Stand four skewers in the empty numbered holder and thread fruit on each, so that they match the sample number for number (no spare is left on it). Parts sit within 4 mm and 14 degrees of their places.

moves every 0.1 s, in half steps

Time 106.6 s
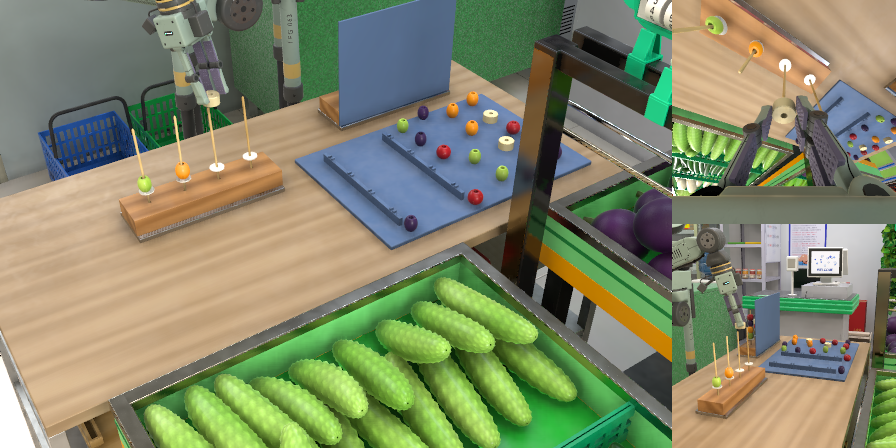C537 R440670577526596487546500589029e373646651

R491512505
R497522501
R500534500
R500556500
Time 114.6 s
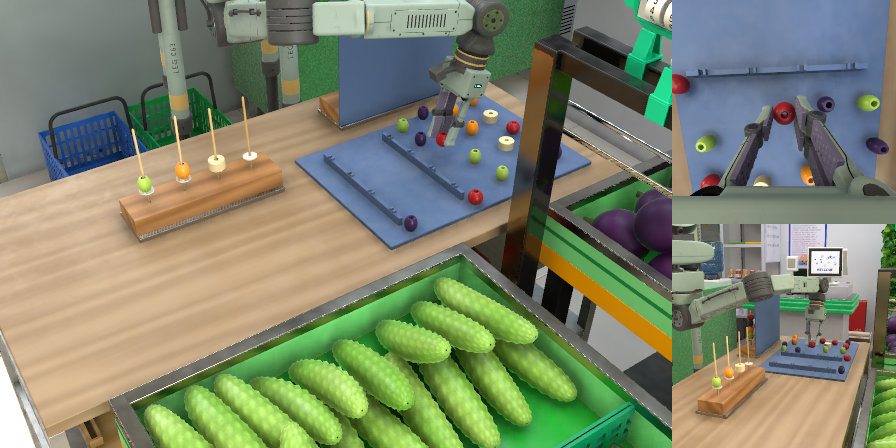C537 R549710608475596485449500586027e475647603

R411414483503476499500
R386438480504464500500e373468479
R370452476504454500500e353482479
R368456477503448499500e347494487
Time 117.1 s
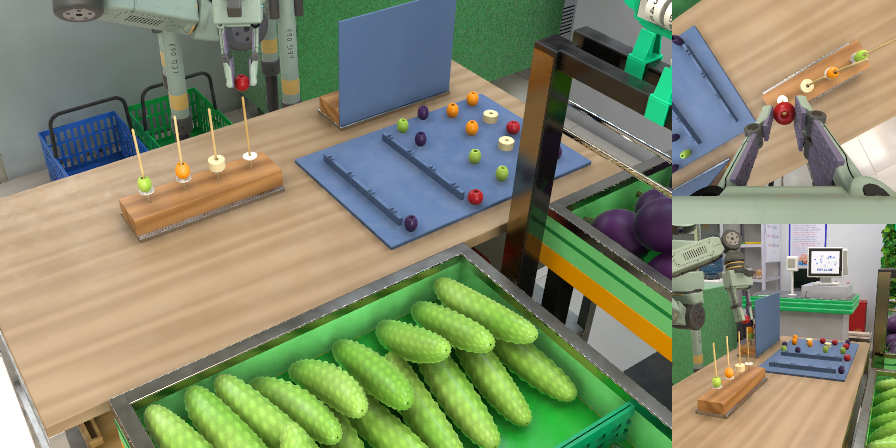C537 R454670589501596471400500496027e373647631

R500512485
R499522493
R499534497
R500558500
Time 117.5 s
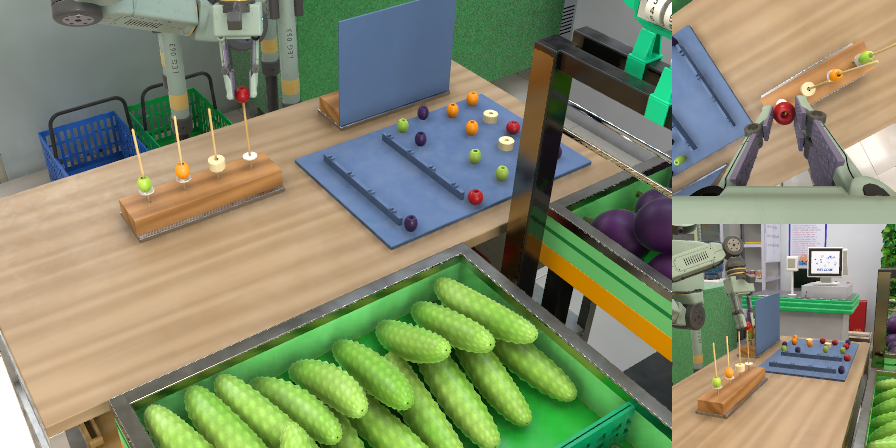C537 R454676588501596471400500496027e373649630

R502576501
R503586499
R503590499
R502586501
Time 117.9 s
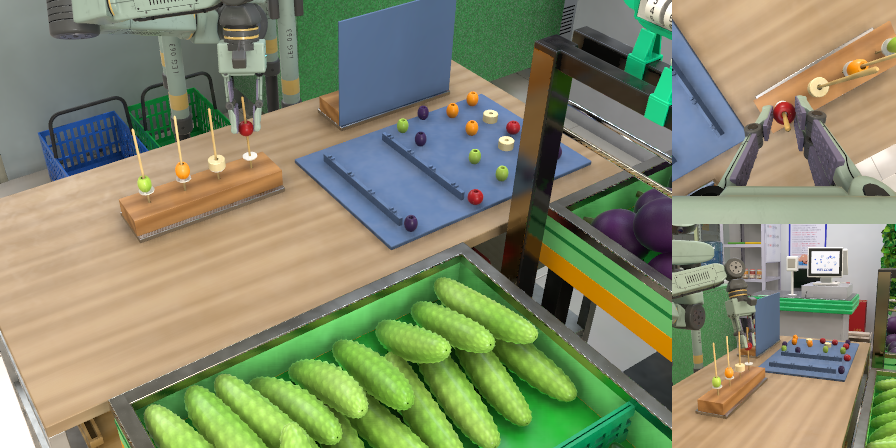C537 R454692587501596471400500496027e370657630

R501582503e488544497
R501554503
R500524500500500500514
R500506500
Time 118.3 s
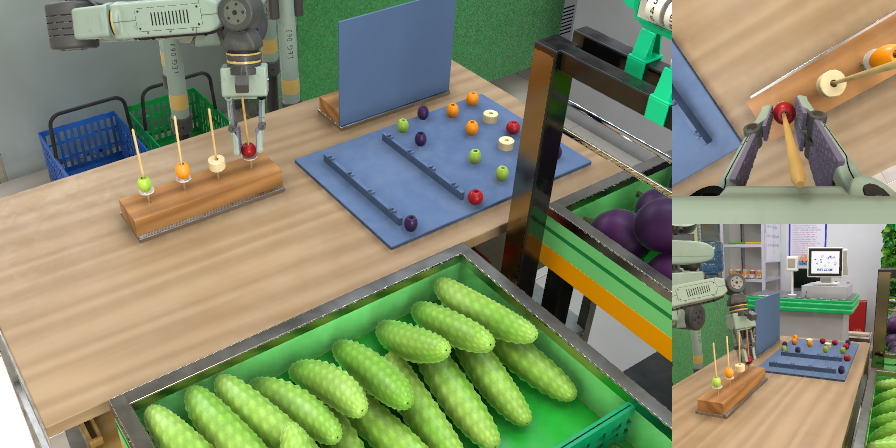C537 R455705588501596471400500496031e368663629

hold
hold
hold
hold
R500472500
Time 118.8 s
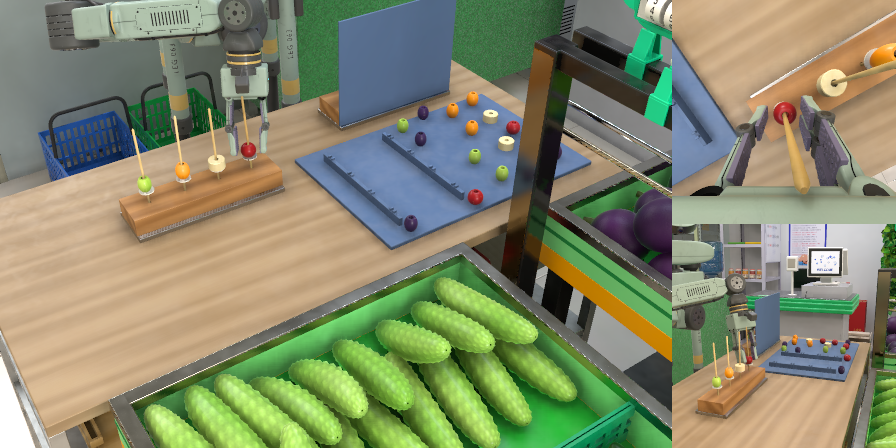C537 R455705588501596471400500496041e368663629

R500440500
R500404500
R502380501
R507372503
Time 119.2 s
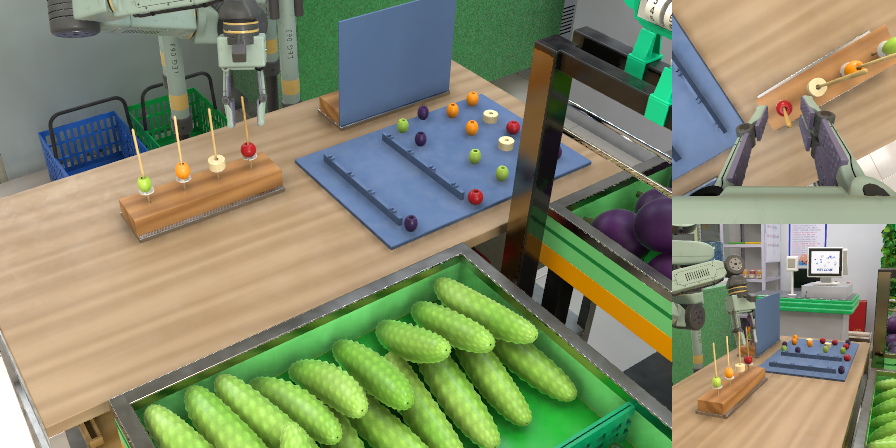C537 R455686588501596470400500496041e371654630

R521386507
R553436520e547448475
R586486533500500500497
R611524542
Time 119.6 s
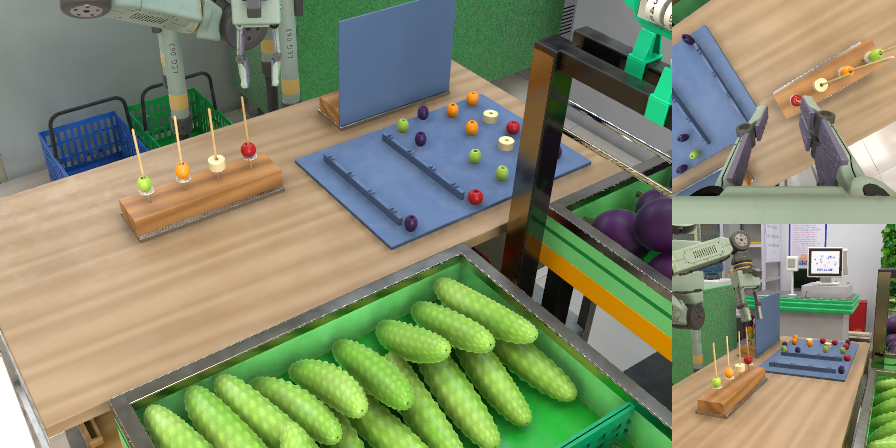C537 R465671592501596471400500496041e380642626

R621540547e590470438
R622546550e603490424
R624548551e620508416
R622546550e627514424
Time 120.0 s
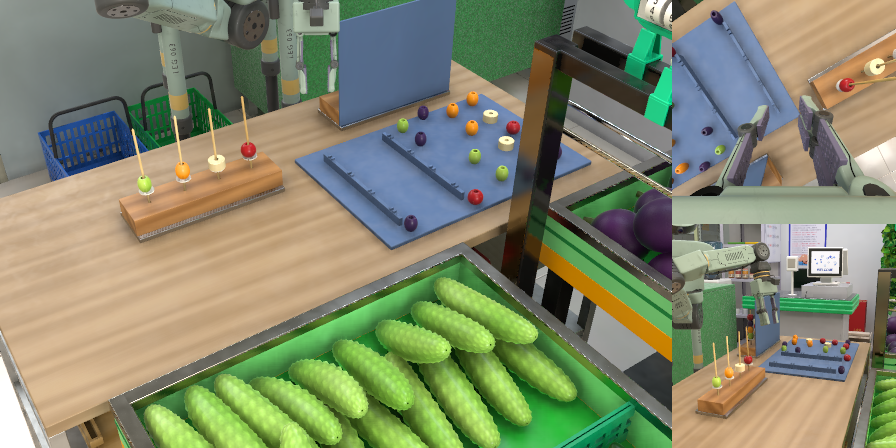C537 R491680602500596470400499496038e402638611

R625548549e638518434
R627548550e645518448
R626548551e649528458
R624546551e645522476
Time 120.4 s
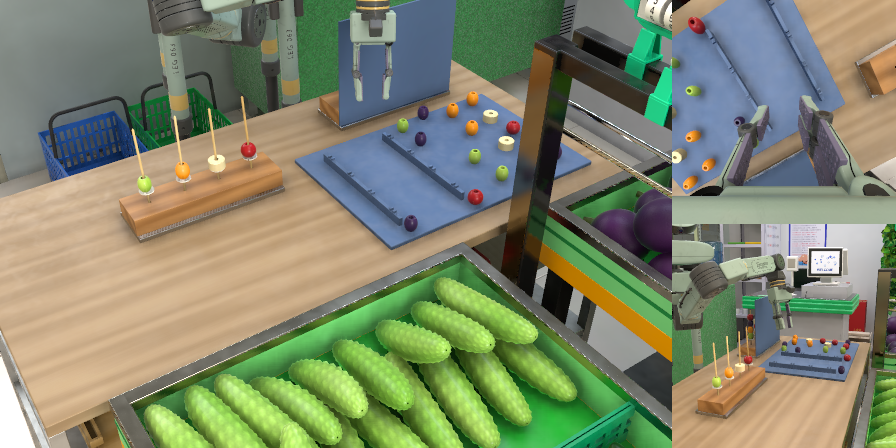C537 R517690612500596471400499496038e432641599

R627548550e641512495
R625548549e636508510
R626548551e634514520
R623546548e626520527
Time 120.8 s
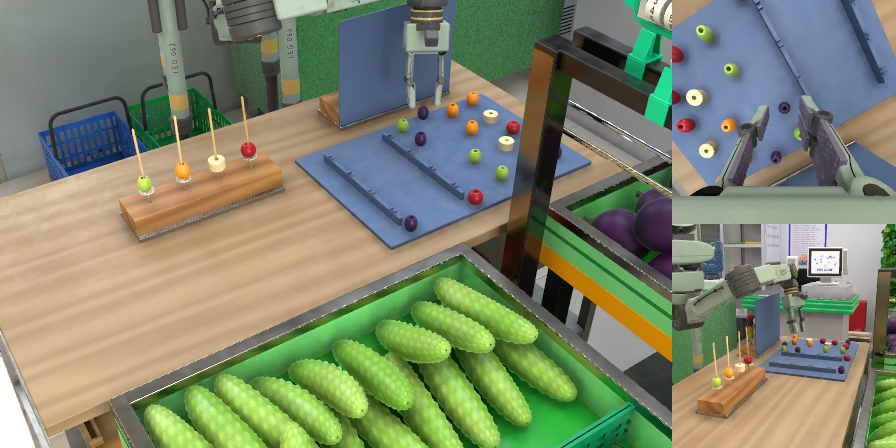C537 R544700622500596471400499496038e463644600

R620544546e618526535
R601538540
R576530531
R543518516
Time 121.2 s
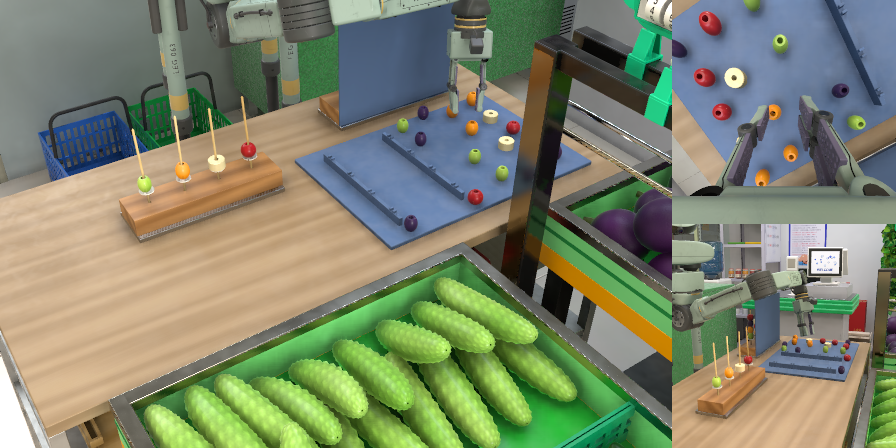C537 R565708631500596471400499496038e484649607

R521510507
hold
hold
hold
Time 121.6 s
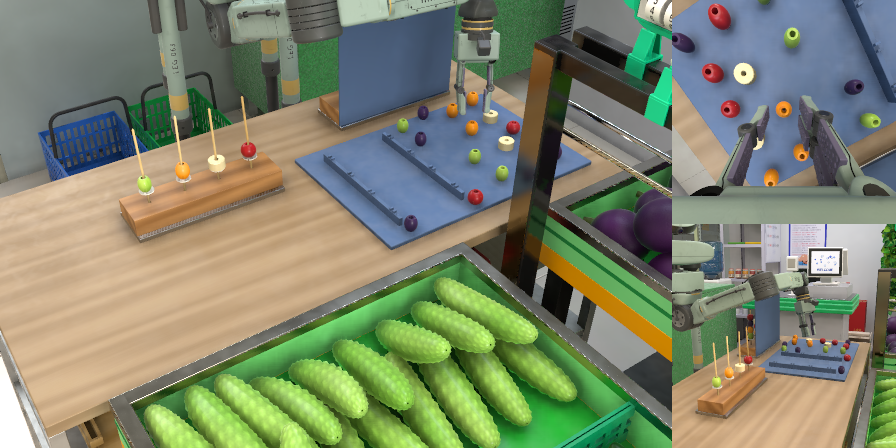C537 R567709632501596471400500496038e487649608

R501500498
hold
hold
hold
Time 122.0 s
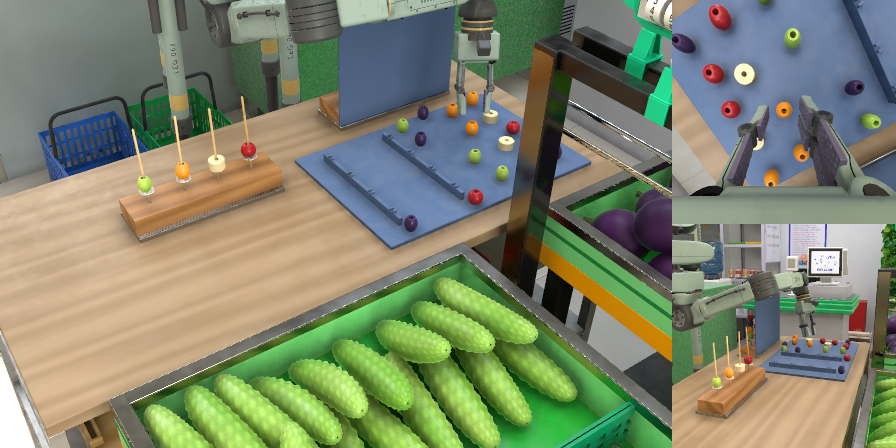C537 R568709632501596471400500496038e486650608

R500518500
R500536500
R502544501
R501540503
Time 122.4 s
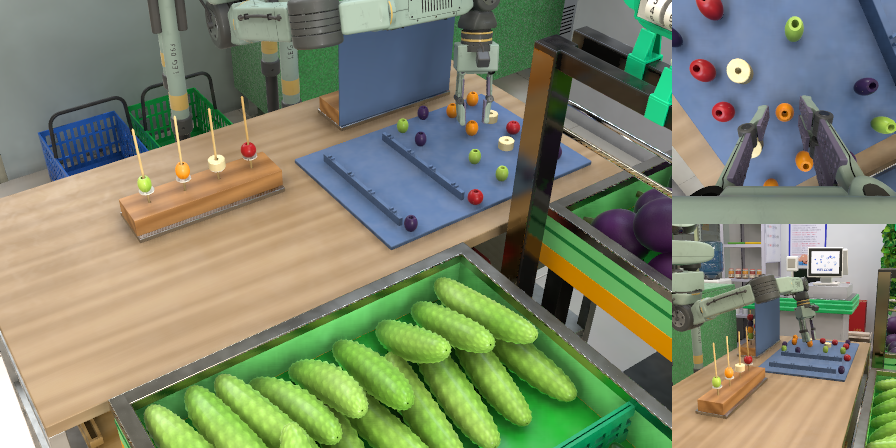C537 R568715632501596471400500496038e487652607

R499528502
R498518499500500500483
R498510499
R500508500
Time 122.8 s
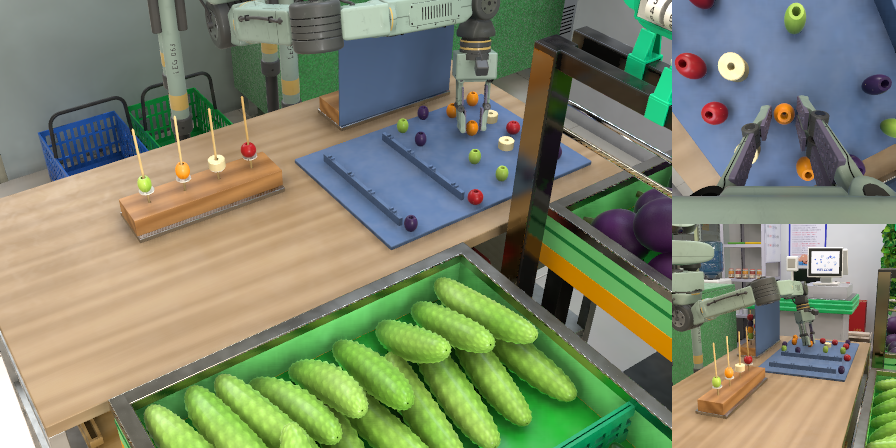C537 R568720632501596471400500496028e488654607

hold
hold
R500476500
R496446498
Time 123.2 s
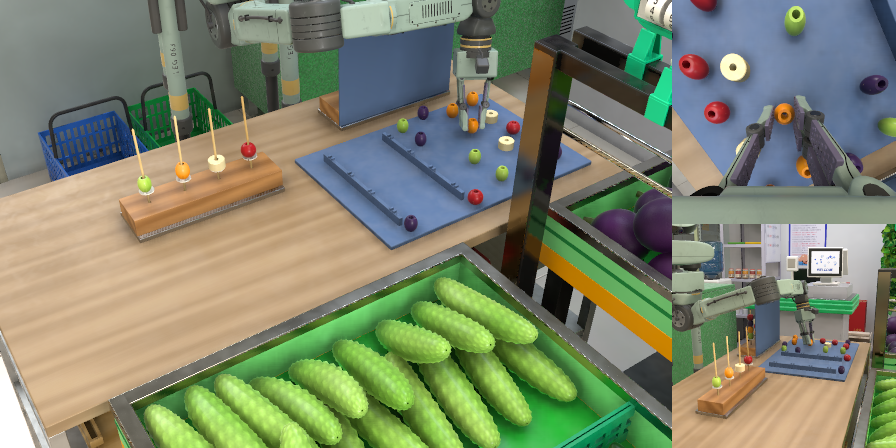C537 R568717632501596471400500496024e488654607

R476414489
R451400477
R418410462
R394434453e391470465
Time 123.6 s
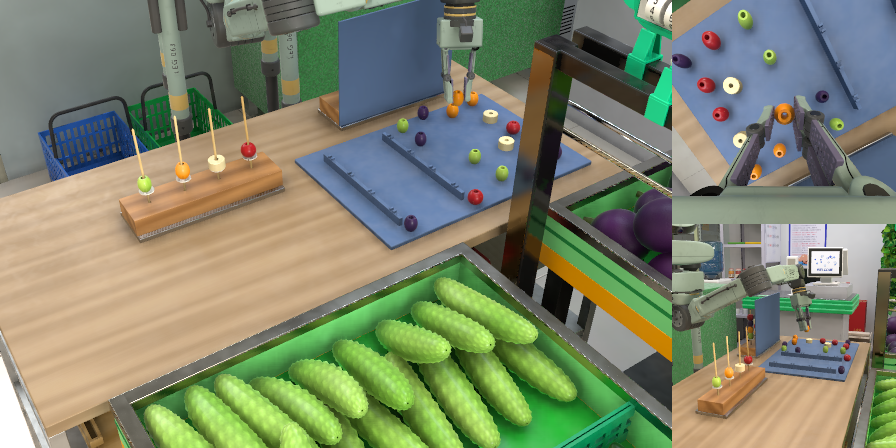C537 R555698626502595470400501496024e476644605

R381452447
R379456447
R381456447
R377456446e372500487
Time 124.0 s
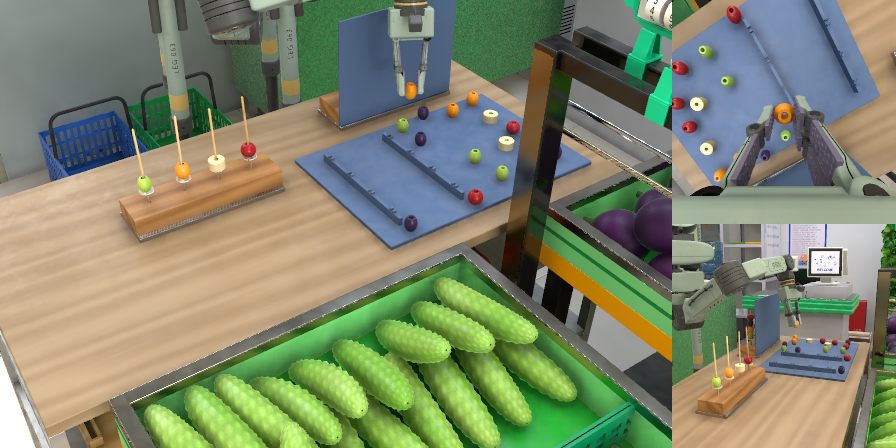C537 R530688615502595470400501496024e449640599

R377460446e373510494
R376462445e371516502
R378464448e376520511
R377464446e377526518
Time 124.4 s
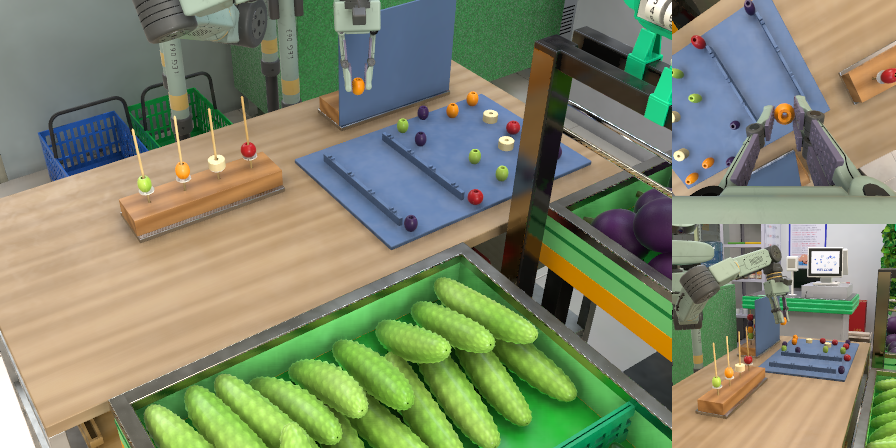C537 R503680604502595470400501496024e421644600

R376468445e373510541
R376470445e375506552
R374472444e378500569
R374474444e388502576
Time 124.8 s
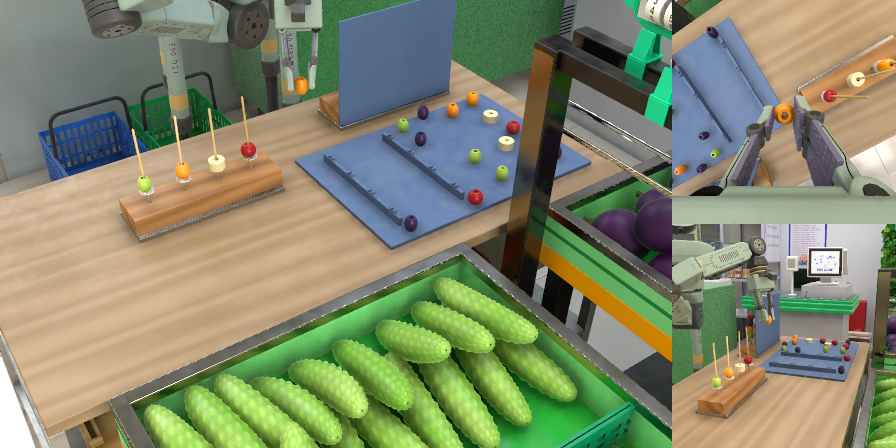C537 R477674593502596471400501496024e394646611

R376478445e397500585
R374480444e410510580
R376484445e425508582
R376488445e436512576
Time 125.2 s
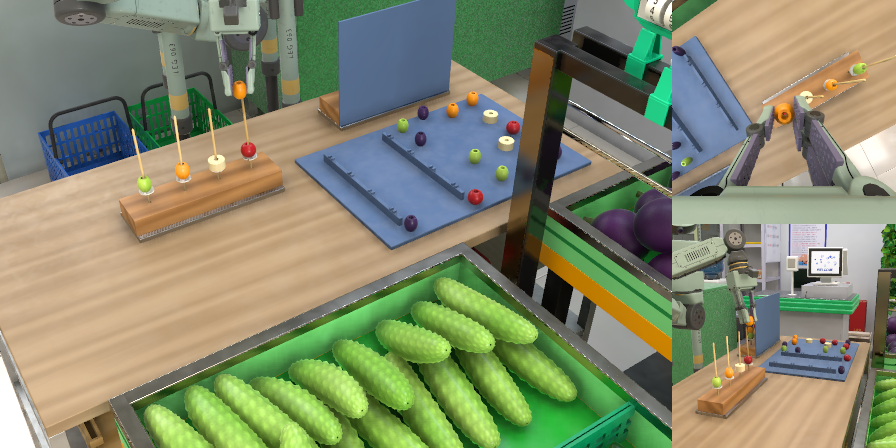C537 R450670581502596471400501496024e374648628

R376490445e447504577
R374494444e455512565
R374498444e463514556
R379502447e475504550
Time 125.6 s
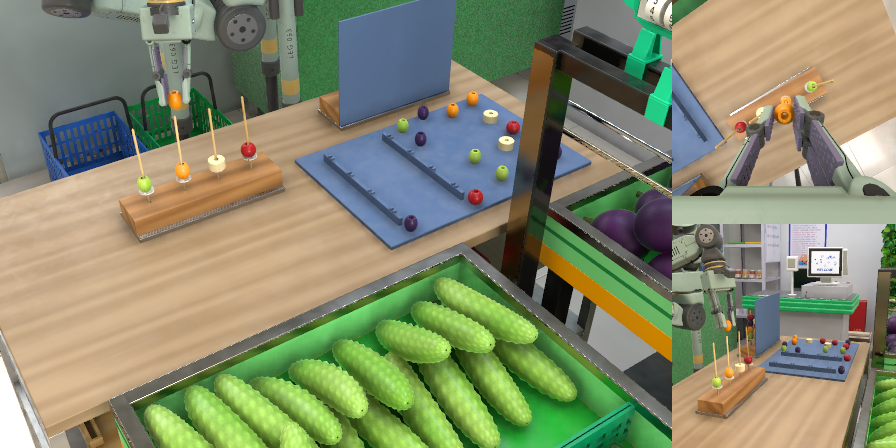C537 R423669570502596471400501496024e365651642

R399504456e483502536
R426504468
R456504480499500502500
R483502490
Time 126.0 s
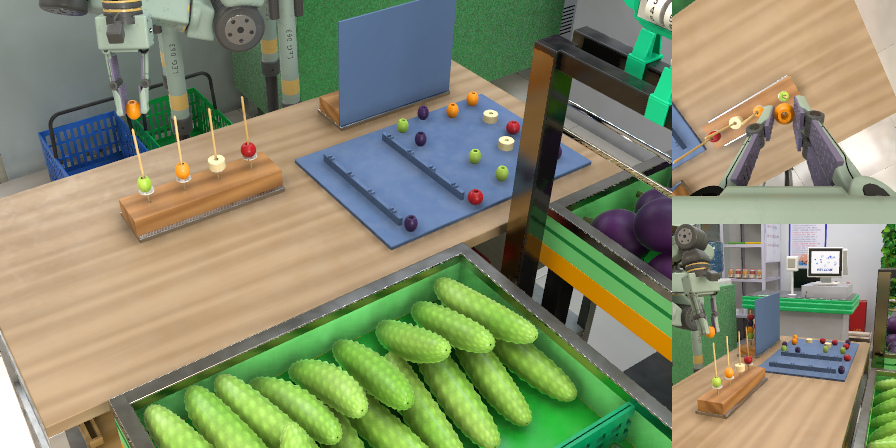C537 R409669564502596471400500496024e362652648

R495500496
hold
hold
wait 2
R501502487
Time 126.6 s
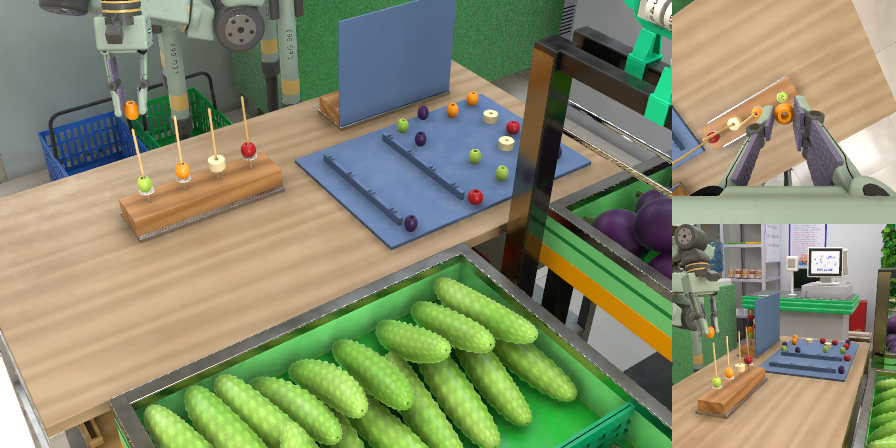C537 R409669564501596471400500496024e362652648

R500504476
R501508478
R502514486
R501522494
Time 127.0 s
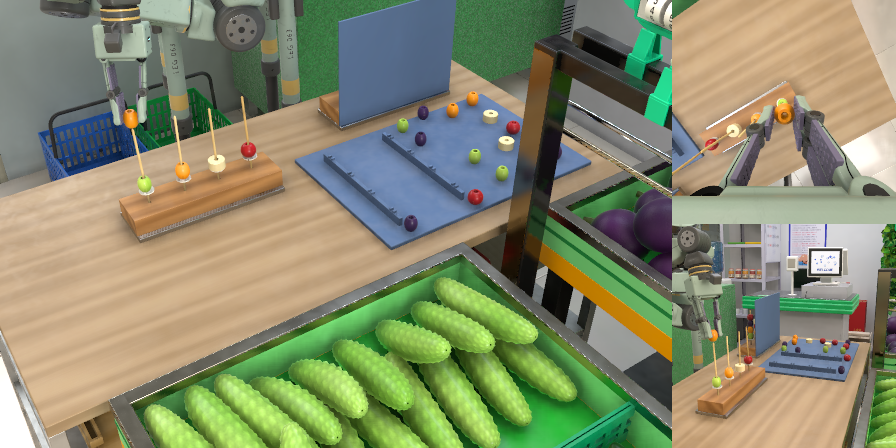C537 R409672560501596471400500496024e363652645

R499532497
R500548500
R502562501
R502566501
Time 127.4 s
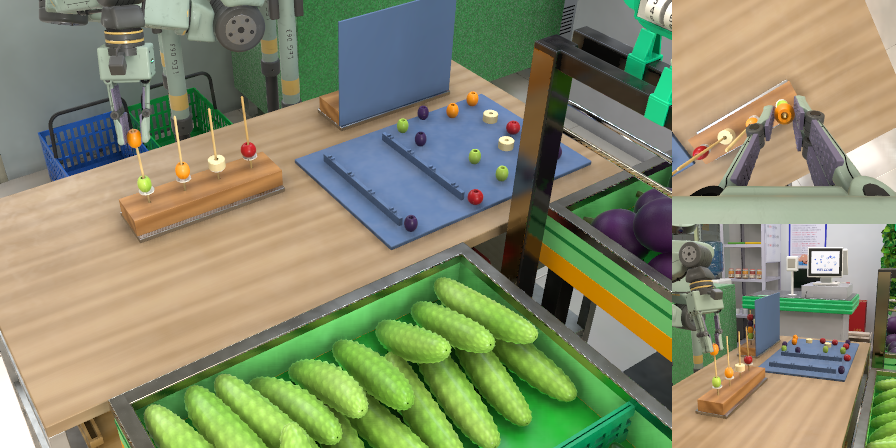C537 R410683560501596470400500496024e361657646

R503568499
R503568499
R502562501
R500542500
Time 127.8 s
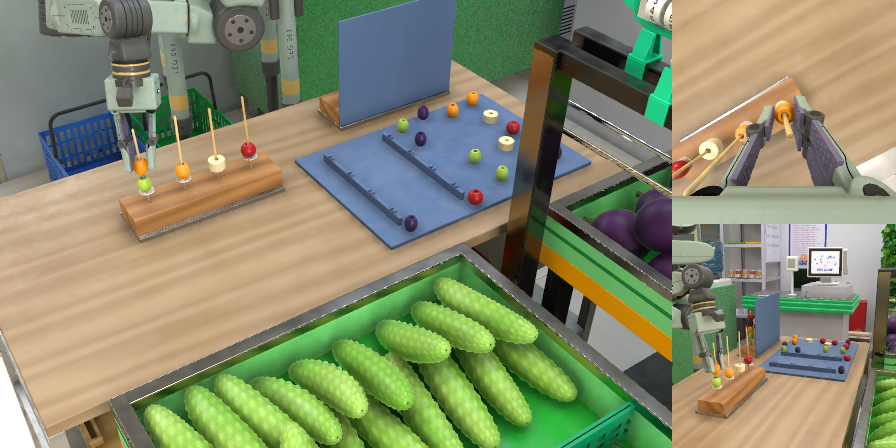C537 R410696560501596471400500496024e358664647

R500522500500500500515
hold
hold
hold
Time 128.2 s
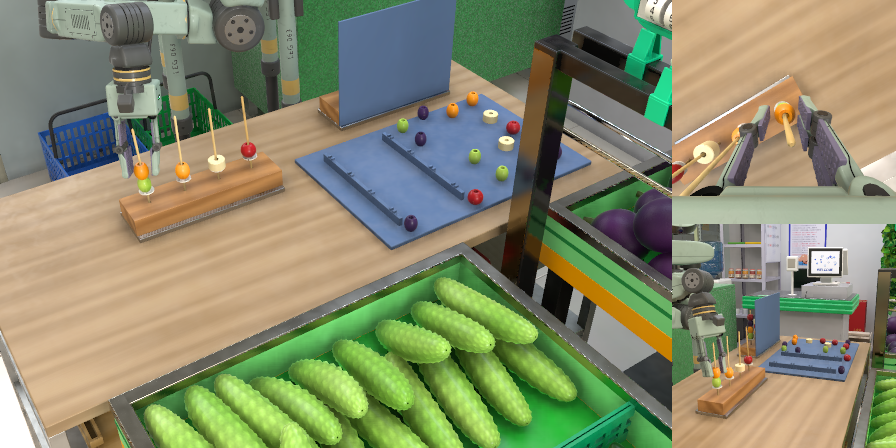C537 R410698559501596471400500496039e358666647

hold
hold
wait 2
R500474500
R500444500
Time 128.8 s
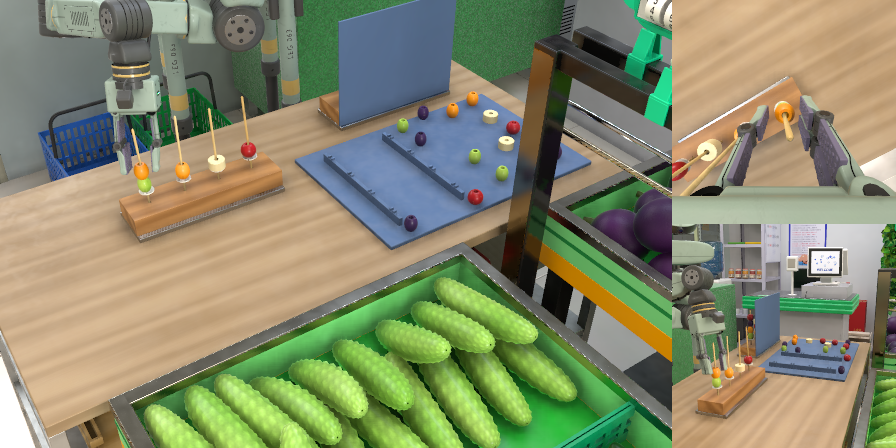C537 R410696559501596471400500496039e358665647

R500406500
R502382501500500500503
R514382502
R534406502502498501500
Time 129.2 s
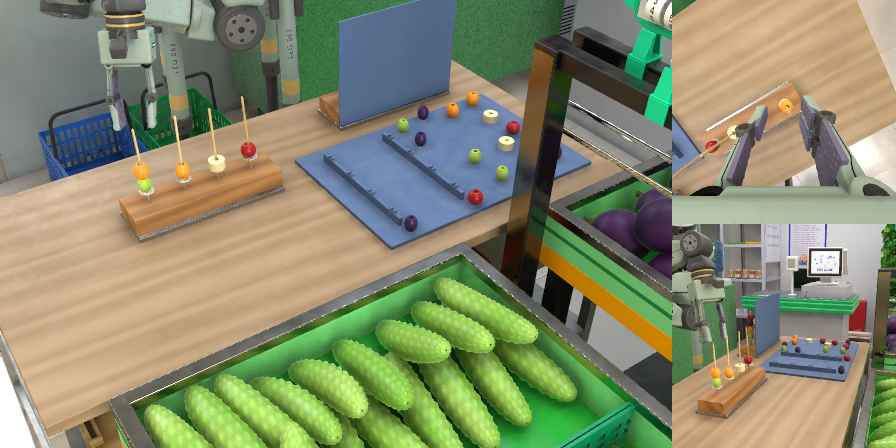C537 R412671560501596471400500495042e363653645

R573454505503492503500
R605502506502486505500
R624530508505476509500e540494437
R633538508507466510500e549498426
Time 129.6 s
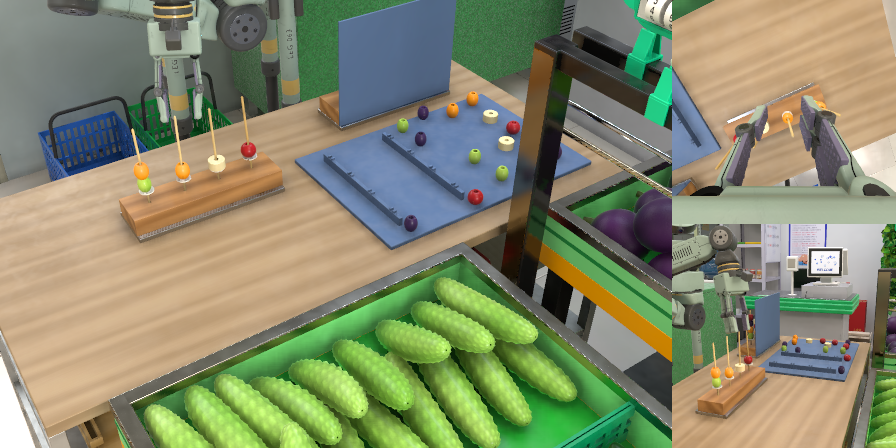C537 R435671561500596474402495482042e371647635

R635540509509460509500
R630540509509458509500
R630538509509456509500
R632538510509456509500
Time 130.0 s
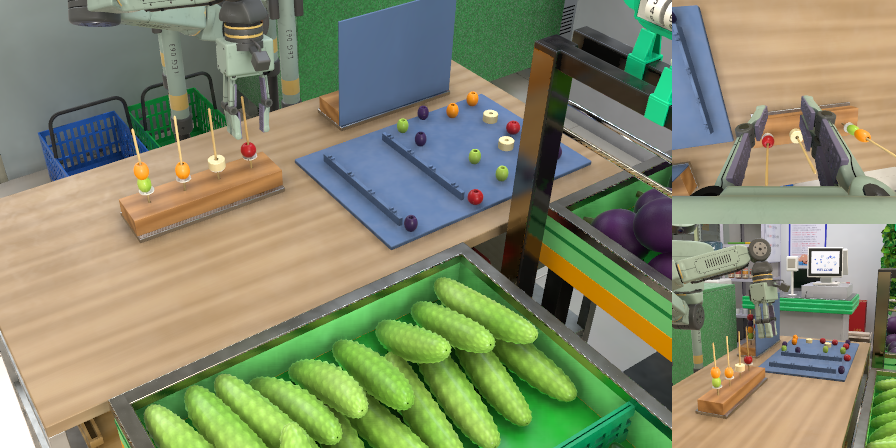C537 R463680563500598481413491452042e385646619

R632538510507456508500
R630538509508458506500
R634540511508456506500
R632540510508456506500
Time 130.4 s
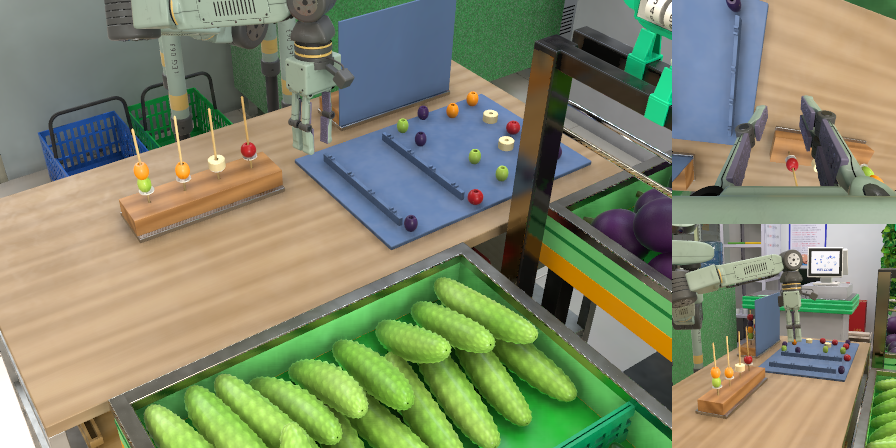C537 R491688565500599488433491426042e405647604

R632538510509456504500
R633538508508456502500
R631540507508456502500
R633540508508454502500
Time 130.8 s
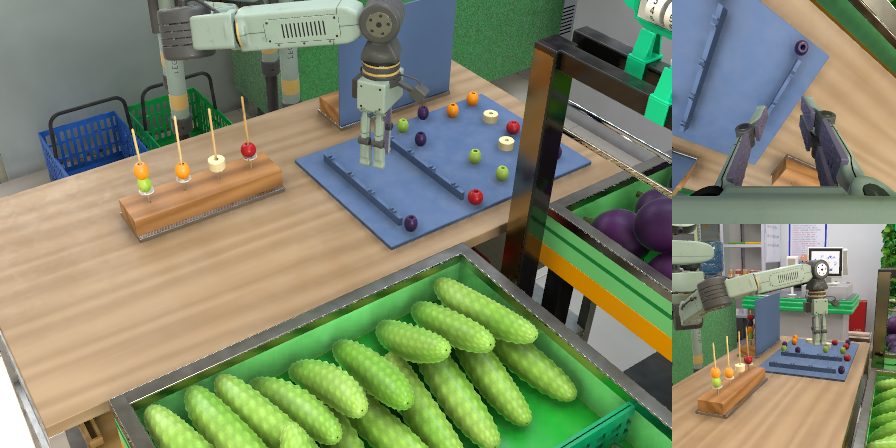C537 R519696566500600495461495408042e431651595

R630540509508458502500
R630538509506464501500
R630538509504474500500
R625536507501482498500
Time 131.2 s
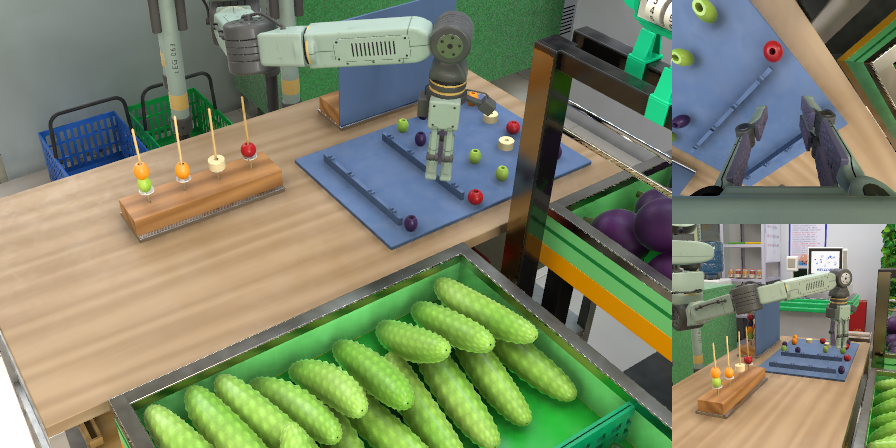C537 R547704569499600500484500401042e459658594

R603532506499490497500
R578524503499496497500
R545514499
R519506498
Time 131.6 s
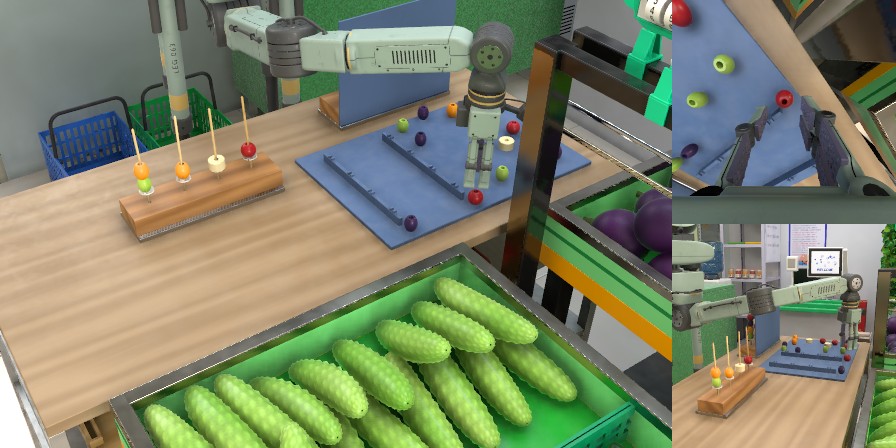C537 R561709569499600500487500401042e477661599

R505500498
R501500498
hold
hold
hold
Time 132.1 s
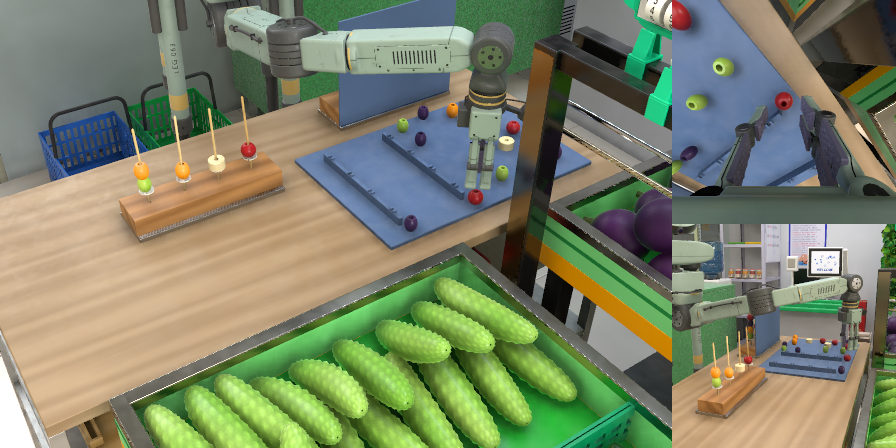C537 R562709569500600500487500401042e477662599

R500518500
R500536500
R500544500
R500540500
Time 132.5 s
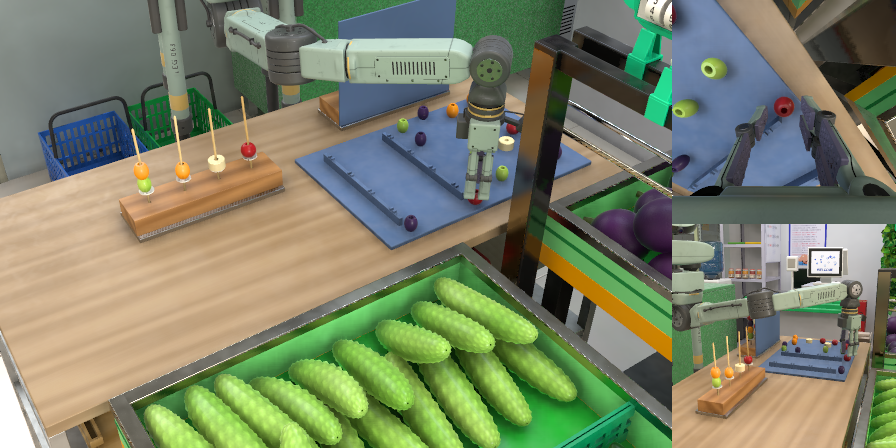C537 R562716569500600500487500401042e477664598

R500528500
R500518500500500500482
R500512500
R500508500
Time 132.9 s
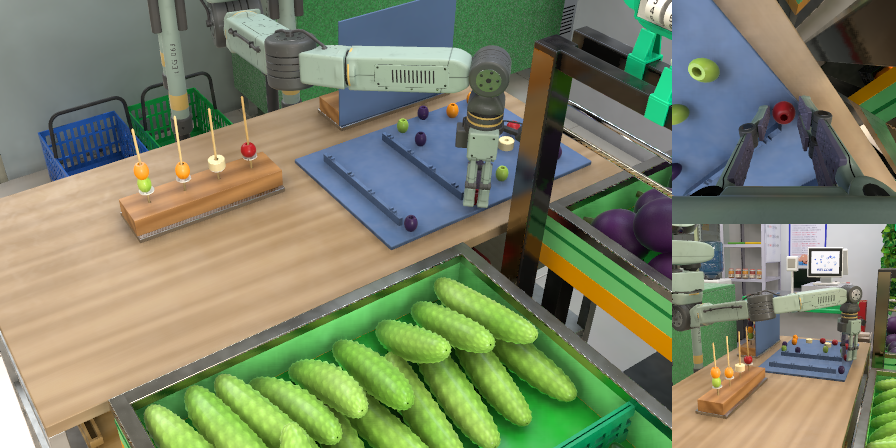C537 R562720569500600500487500401032e476667597

R500504500
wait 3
R500500500500500500496
hold
hold
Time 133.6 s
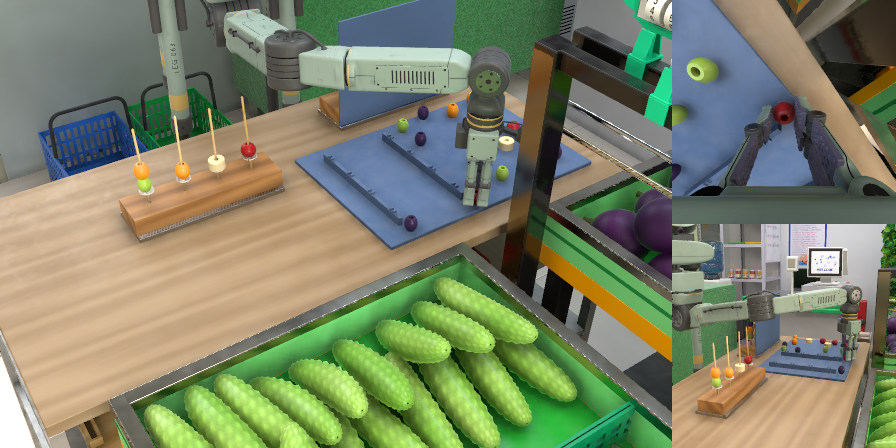C537 R562720569500600500487500401027e476667597

R500476500
R496448500
R478416501500502500500
R449402501500504500500
